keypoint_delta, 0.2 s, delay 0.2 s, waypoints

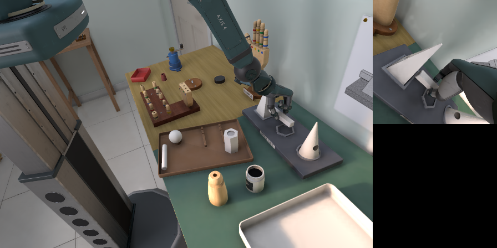R 237 539 612, 7 98 -18, 95 -1 32, 5, tips 14 33 124, 16 61 125, 6 45 63. Camera 602, -11 65 76, 99 17 0

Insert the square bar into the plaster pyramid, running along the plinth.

R498500504505501502496501499t501509497i501491497m500500500
